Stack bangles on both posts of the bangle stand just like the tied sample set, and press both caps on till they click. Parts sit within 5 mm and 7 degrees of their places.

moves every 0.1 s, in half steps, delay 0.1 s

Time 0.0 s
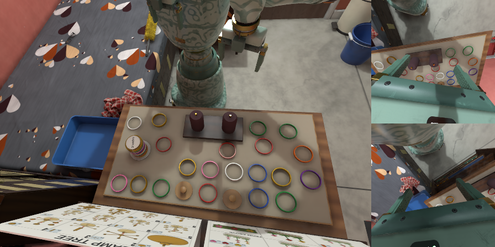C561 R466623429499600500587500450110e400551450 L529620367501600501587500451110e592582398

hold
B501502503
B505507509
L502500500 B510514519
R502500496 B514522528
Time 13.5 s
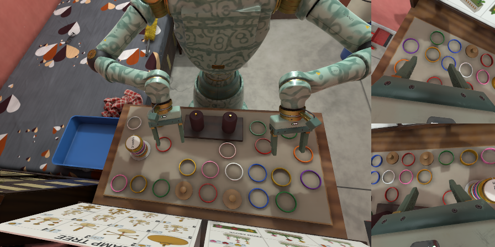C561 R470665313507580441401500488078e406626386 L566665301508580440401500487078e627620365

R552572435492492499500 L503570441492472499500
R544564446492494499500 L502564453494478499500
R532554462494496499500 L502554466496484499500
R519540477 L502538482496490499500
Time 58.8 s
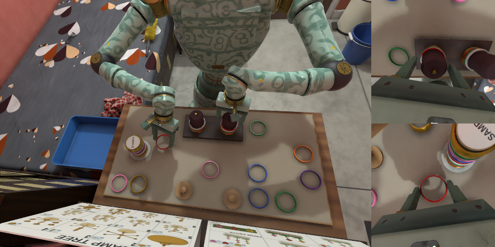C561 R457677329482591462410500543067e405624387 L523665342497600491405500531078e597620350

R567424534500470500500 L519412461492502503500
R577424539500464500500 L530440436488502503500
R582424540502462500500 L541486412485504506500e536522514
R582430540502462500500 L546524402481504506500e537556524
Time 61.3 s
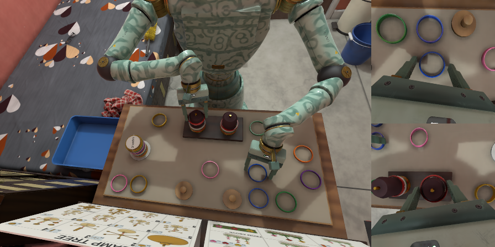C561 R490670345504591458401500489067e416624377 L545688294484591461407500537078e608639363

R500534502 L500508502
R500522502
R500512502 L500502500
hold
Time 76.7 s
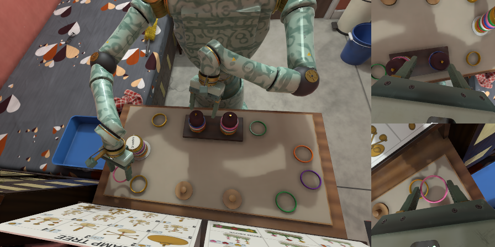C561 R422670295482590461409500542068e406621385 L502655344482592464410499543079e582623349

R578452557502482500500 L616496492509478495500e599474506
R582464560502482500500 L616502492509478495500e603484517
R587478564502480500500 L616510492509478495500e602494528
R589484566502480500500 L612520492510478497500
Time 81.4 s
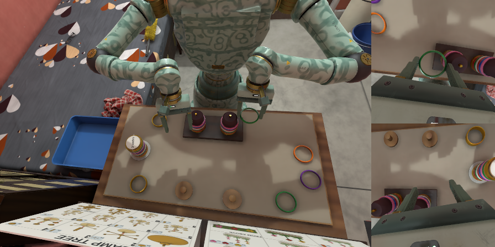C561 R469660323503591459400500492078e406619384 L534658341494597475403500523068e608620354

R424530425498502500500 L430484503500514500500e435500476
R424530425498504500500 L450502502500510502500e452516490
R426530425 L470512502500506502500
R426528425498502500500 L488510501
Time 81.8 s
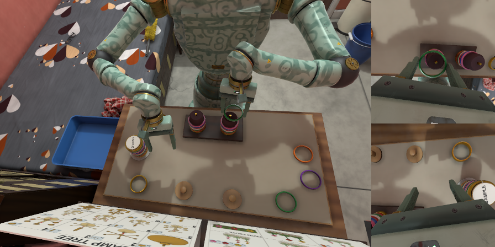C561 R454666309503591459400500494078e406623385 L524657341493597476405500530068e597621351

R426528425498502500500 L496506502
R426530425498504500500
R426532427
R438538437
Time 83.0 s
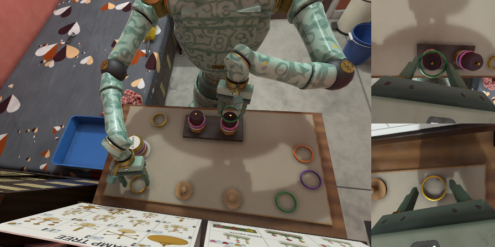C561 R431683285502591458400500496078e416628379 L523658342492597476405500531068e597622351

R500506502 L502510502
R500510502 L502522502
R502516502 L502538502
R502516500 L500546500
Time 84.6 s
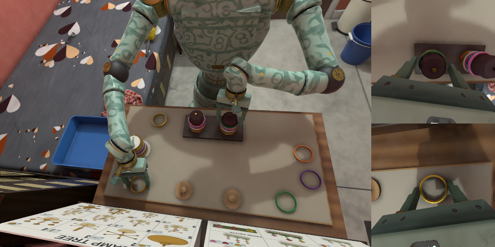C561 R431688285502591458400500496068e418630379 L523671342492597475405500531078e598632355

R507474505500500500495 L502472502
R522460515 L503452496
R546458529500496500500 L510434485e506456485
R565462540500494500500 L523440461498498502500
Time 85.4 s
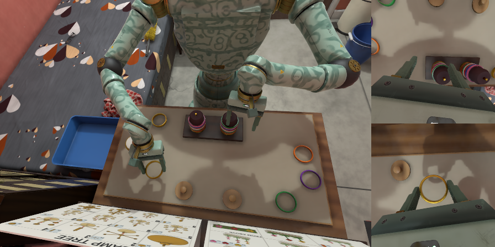C561 R453675298504591458400500490068e412628382 L533659324491596472405500530078e605627355

R594472557502490500500 L555528409492496503500
R594470557502490500500 L555530408492496503500
R592470557500492500500 L555530408492498501500e506530517
R592472557500492500500 L553528409492498501500
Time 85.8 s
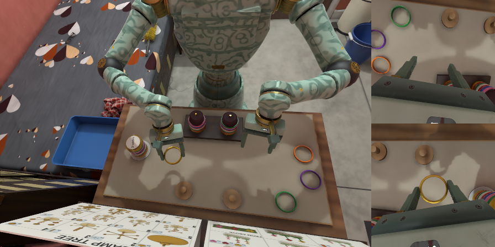C561 R472670310506590458401499484068e414627380 L544665305490594468404499528078e608633359

R592472557502492500500 L553528411492498501500
R594472557502492500500 L553530409490496501500
R594470557502492500500 L553528409490496501500
R592470557500492500500 L553528409490498501500
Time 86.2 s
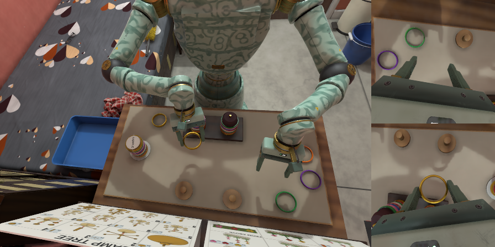C561 R491664322509591459402500479068e421624374 L555671286490593464403500526078e607635359

R592470557500492500500 L553528409492498501500
R592472557502492500500 L543536424492498501500
R592472557502490500500 L530546448
R583476554500492500500 L517546472
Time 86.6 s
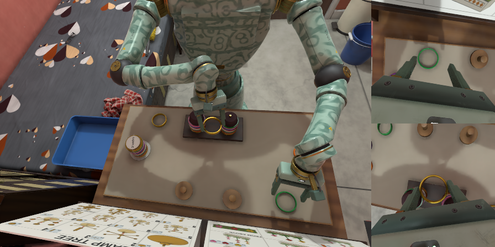C561 R510658333511591459404500473068e434619367 L564679270489591461403500525078e601634357

R570484546500494500500 L507536489
R553494534500494498500 L500522498
R533500522
R518502512 L498500502498498500500
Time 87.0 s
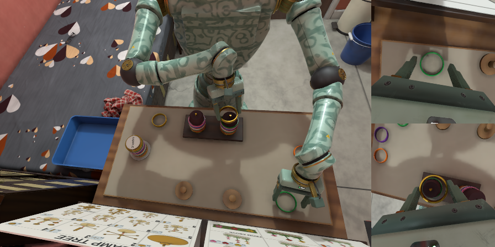C561 R522656340513590459405500469068e443617364 L565684269490591460403500525078e600635357

R507500505
hold
hold
R500508500 L500504500
R500520500 L500510498
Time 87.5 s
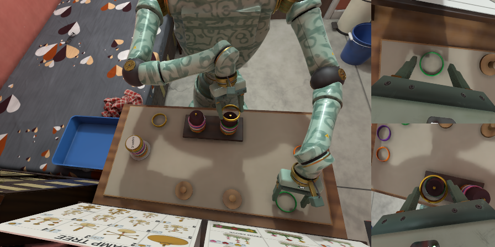C561 R523657341513590460405500469068e444617364 L565684269490591459403500524078e600636357

R500532500 L500516500
R500536500500500500500 L500516500
R500536502 L500516502
R498528502 L500512500
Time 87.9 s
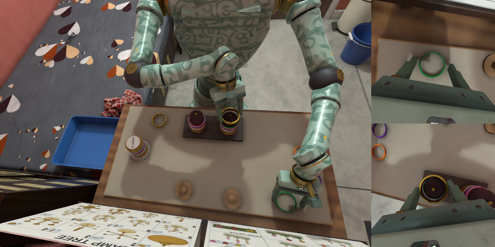C561 R523664341513591460405500469068e444622365 L565688268490591459403500524078e599637357

R498518502
R500508502 L500502502
L500500502
hold
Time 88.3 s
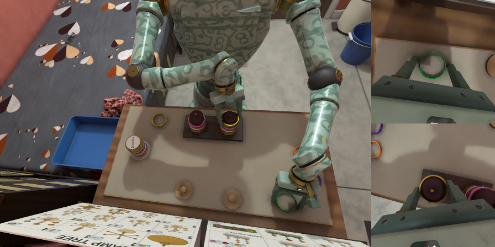C561 R523667341513591460405500469068e444624366 L565689268490591459403500524078e599637357

R500500500500500500510 L498500500500502500486
hold
L500498502500500500500
hold
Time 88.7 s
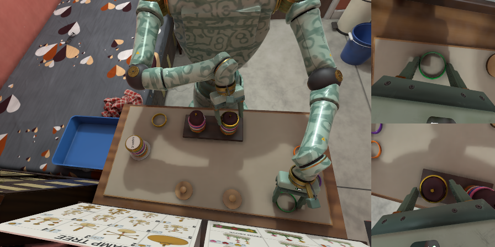C561 R523667341513591460405500469078e444624366 L565689268489591459403500525068e599637357

R500494502 L500496502
R498480502e500492498 L497482504500500500494
R492464503e495480495 L489466511
R469452508502502502500e475468497 L471458530500504500500
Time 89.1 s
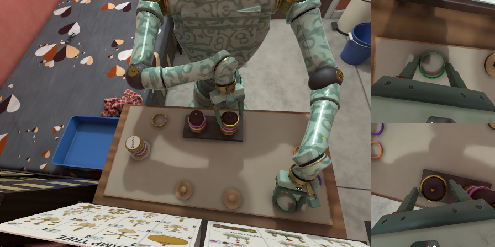C561 R522664341513591460405500469078e443622365 L564686269490591459403500525068e600637358

R443450511504502501500e450460502 L454462548500506500500
R417462516506504501500e425466513 L437466564500506500500
R398478521506506503500e409476527 L430470573502508500500
R390490520506506503500e402488540 L427472576502508500500
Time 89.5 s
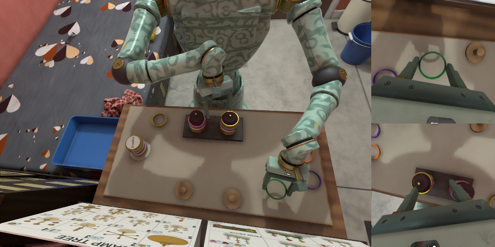C561 R503656344511592463404500473078e429616368 L551678283488590459405500530068e604639360

R390500522508506503500 L425472578502508500500
R390512524508506503500 L423472578502508500500
R390518522508506503500 L423470578502510502500
R390526522508506503500 L425470578500508502500
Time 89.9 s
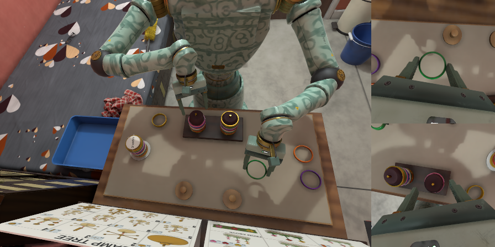C561 R484657348509594467403500476078e409616380 L537673297485590460406500534068e602640360

R392534521508506503500 L425472578500508500500
R400546521506506503500 L425472578502508500500
R404558520506506503500 L423472578502508500500
R408562520506504501500 L423470578502510500500
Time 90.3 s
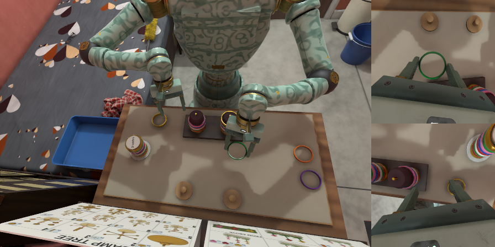C561 R463667353506596472402500480078e394620399 L522667313483590461408500539068e596639358

R412562519506504501500 L425470578502510500500
R429560515504504501500 L425470578502508500500e441488483
R451554510502504502500 L425472578500508500500e436484484
R474542505 L425472578500508500500e432478484
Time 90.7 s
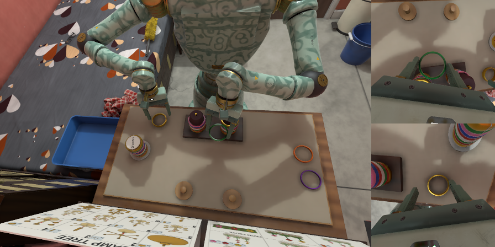C561 R448679355505597475402500482078e388621413 L506661329481590462411500545068e584636354

R490528503 L429474575502508500500e432474488
R498514502 L438482566502508500500
L450490555500506500500
L466498536500504500500
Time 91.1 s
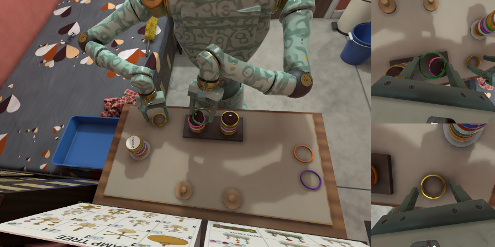C561 R446683356504597475402500483078e388622414 L493657343479591463413500549068e572632352

L479502523
hold
hold
hold
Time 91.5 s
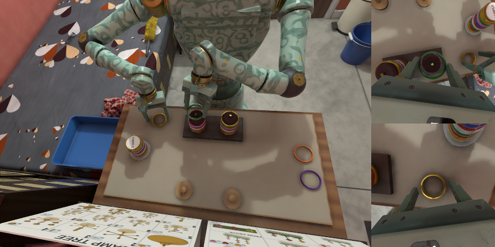C561 R446683356504597475402500483078e388622414 L490657345479591463413500550068e569631353

hold
R502504502 L498510500
R502510502 L498524500
R502516502 L500538500
R500518502 L500544500e506542519
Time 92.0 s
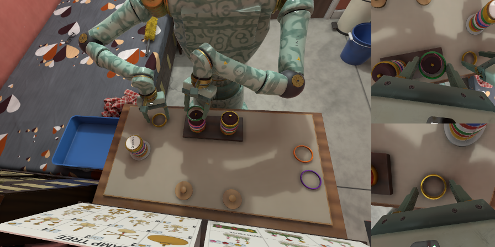C561 R447685356504597475402500483078e388623414 L490662345479591464413500550068e569635354

R500516502 L500544500
R500512502 L500534500
R500508500 L500522500
R500504500 L500512502
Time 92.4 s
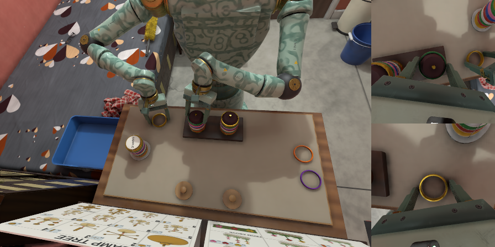C561 R447688356504597475402500483078e388625414 L490670345479591464413500550068e570641357

hold
hold
hold
R500500500500500500486 L502498500500500500510
hold
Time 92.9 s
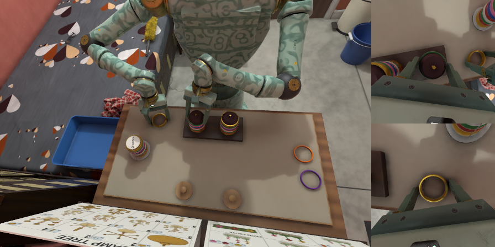C561 R447688356504597475402500483075e388625414 L490670345479591464413500550069e570641357

hold
hold
R502488502500500500493 L500488500
R504472501500500500504 L500470500
R516452496 L503450494
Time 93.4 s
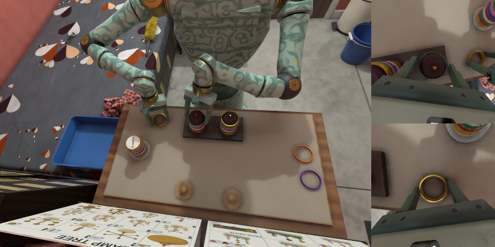C561 R447687356505597475402500483068e388624414 L490669345479591463413500550078e570640356

R537438491500502500500 L509434479
R559432487 L522442451500498500500e514466482
R576430482500504502500 L534468419500496500500e527490493
R584428479 L540500400500494500500e532510502
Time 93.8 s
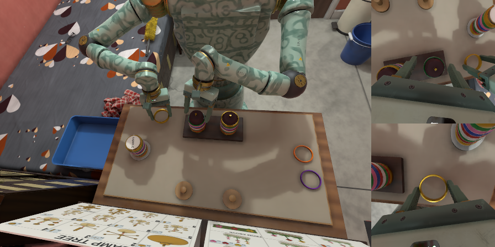C561 R455675354504597474401500484068e393622402 L493657338479591463413500549078e573633353

R588428479502504500500 L543518394500494500500e531518506
R590432479 L543526396500494500500
R594440478500504500500 L543528396498494500500
R590456481500504500500 L543528396498494502500
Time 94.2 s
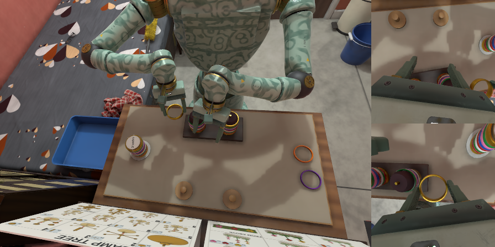C561 R474660349503597475401500487068e406615382 L501661316481591463411500546078e578636354

R578474482 L543528396498494502500
R559492487500502498500 L541528396498494500500
R537504493 L541528396496494500500
R518508498 L541528396496494500500
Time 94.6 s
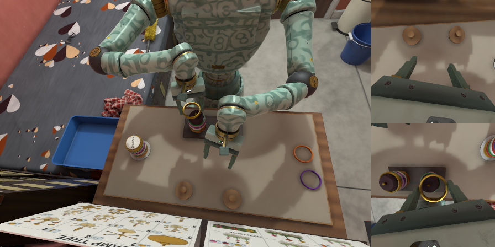C561 R489656346502597475401500489068e418611373 L510667294482591463409499542078e578634353

L541528396498494500500
R502500500 L537534411
L527544438496496500500
L514544464
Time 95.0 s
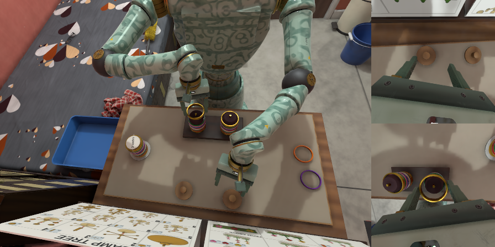C561 R490657345503597475401500489068e418612373 L519676273483591462408499538078e572630351

L506538485
L500524498
hold
hold
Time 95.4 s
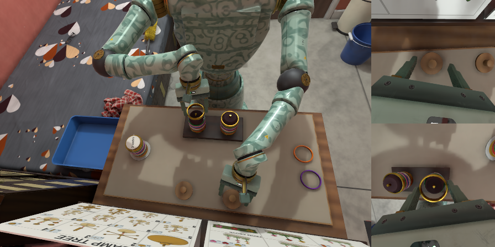C561 R490657345503597475401500489068e418612373 L519681271483591461407499538078e570631352

hold
hold
R498508502 L500506500500500500466
R498518502498502500500 L500512498
R498532502 L500518498
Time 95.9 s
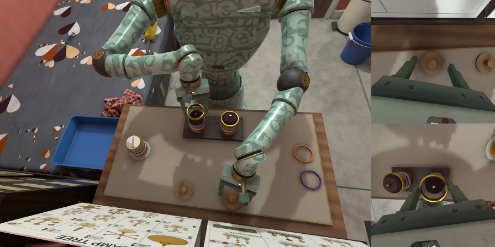C561 R490658345503597475401500489068e418613373 L519682271483591461407499538051e570631352

R498538502 L500518500
R500536502 L500518502
R500528502 L500514502
R500518502 L500508502
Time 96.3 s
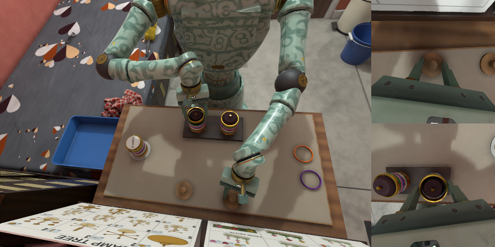C561 R490666346503597474401500490068e418619374 L519686271483591461407499538044e569632353

R500508500 L500504500
hold
hold
L500498502
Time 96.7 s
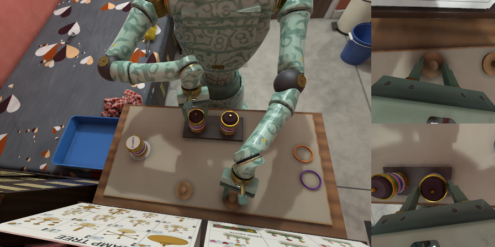C561 R490668345503597474401500490068e418620375 L519687271483591461407499538044e568632353

R500498502500500500510 L500498502500500500468
hold
hold
hold
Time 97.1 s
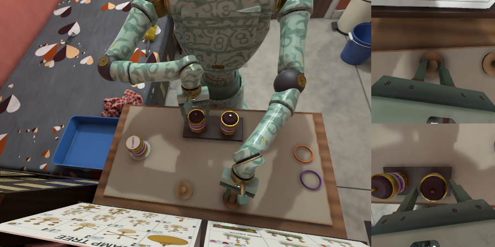C561 R490667346503597474401500490078e418620375 L519687271484591461407500538022e568632353

R500490500e502500500 L500490504
R500472500e501486496 L501472506
R497458488e499476494 L503456522
R491454463498498500500 L504448546500498500500
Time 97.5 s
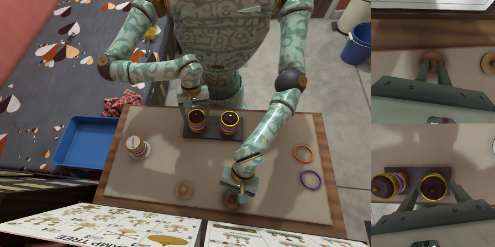C561 R490664345503597474401500490078e418617374 L519683272483590461407500538022e572632352

R485470431496498500500 L507450572
R482496407492498499500 L509452590502498500500
R479518398492496499500 L510456599
R477526394490496499500 L509458604504498498500
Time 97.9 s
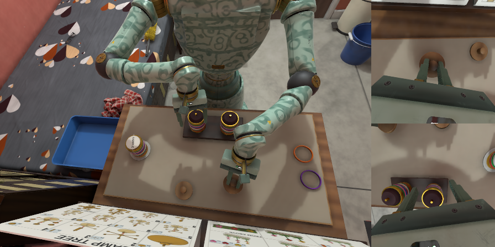C561 R487660330503596471401500488078e420619373 L521673287484590460407500537022e586638355

R477526392490496499500 L509458606504498498500
R477526392490498499500 L509456604502496500500
R479526394490498497500 L509456604
R479524394488496498500 L509456604
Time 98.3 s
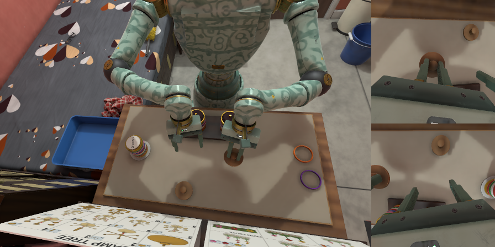C561 R481666304505594466401500486078e426624372 L523663311484590459406499535022e595638357

R477526394488496498500 L509458606504498498500
R477528394490498499500 L509460606504496498500
R481534410490498499500 L509470608
R488542435 L510480610502498500500
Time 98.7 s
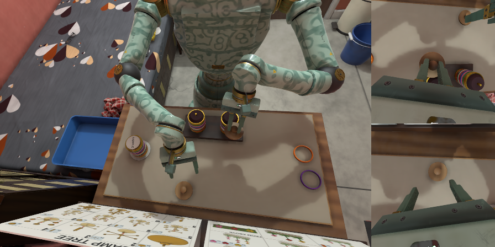C561 R477671285507592462401500484078e437625368 L524655330486590459406500533022e600630355

R494544465 L509490604502498500500e502460486
R496536486 L509498588e495468489
R500522498496500500500 L506506564504498498500e491478491
L503510540
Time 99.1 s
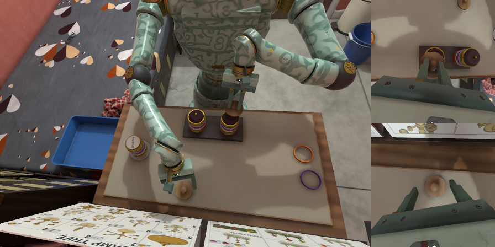C561 R475679278507591460401500483078e442627367 L526654350486590459405500532022e600624352

R500502502 L500510520
R500500500 L501506508
hold
L500498502
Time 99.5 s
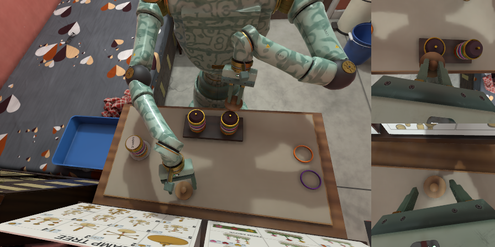C561 R476680278507591459401500483078e442627367 L527656353487591460405500531022e600624352

hold
L497498492
L491500475
L487500461
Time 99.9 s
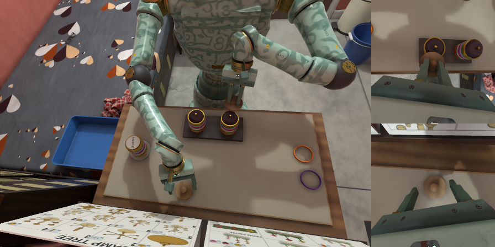C561 R476680278507591459401500483078e442627367 L526655352487591461405500531022e600625352

L485500458
L487500461
L490500469
L494500481
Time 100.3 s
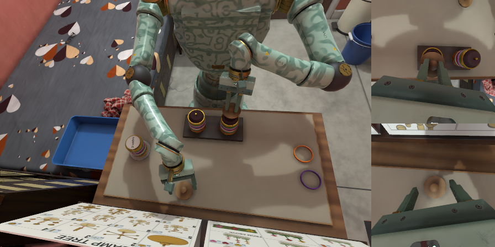C561 R476680278507591459401500483078e442627367 L523656343487591461405500531022e598627353

L495502489
L498504496
L500504500498500500500
L500506502
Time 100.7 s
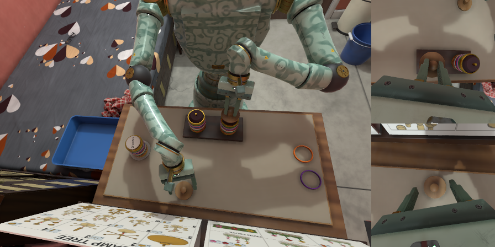C561 R476680278507591459401500483078e442627367 L522657341487591460405500531022e598629353

L500506502e499516506
L500508502e499516506
L500508500
hold
